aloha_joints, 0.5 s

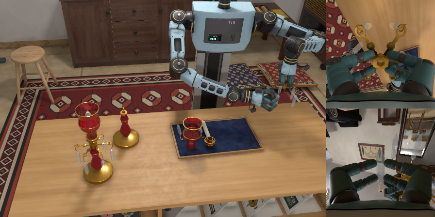R joints 57 7 -91 75 -138 -13 106, 469 248 188, 24 97 1, -97 24 0, 12, tips 19 -14 108, 19 14 108, -19 14 108, -19 -14 108. L joints 57 66 -47 122 -95 108 37, 397 277 231, -1 2 -100, 97 -24 -1, 21, tips 19 19 109, 19 -19 109, -19 -19 109, -19 19 109. Torso joints 664. Base. Camera 1699 -316 1118, -78 0 -62, 0 100 1
[0.997, 1.156, -0.815, 2.136, -1.651, 1.893, 0.643, 0.19, 0.019, 0.019, 0.109, 0.019, -0.019, 0.109, -0.019, -0.019, 0.109, -0.019, 0.019, 0.109, 0.997, 0.114, -1.591, 1.309, -2.401, -0.234, 1.853, 0.10, 0.019, -0.014, 0.108, 0.019, 0.014, 0.108, -0.019, 0.014, 0.108, -0.019, -0.014, 0.108, 0.664, 0.000, 0.000, 0.000]

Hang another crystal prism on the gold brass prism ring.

[0.998, 1.156, -0.814, 2.135, -1.651, 1.895, 0.643, 0.06, 0.019, 0.011, 0.104, 0.020, -0.006, 0.099, -0.018, -0.007, 0.101, -0.018, 0.007, 0.101, 0.969, 0.045, -1.569, 1.244, -2.395, -0.226, 1.821, 0.00, 0.019, -0.012, 0.107, 0.019, 0.011, 0.107, -0.019, 0.010, 0.106, -0.019, -0.010, 0.106, 0.664, 0.000, 0.000, 0.000]
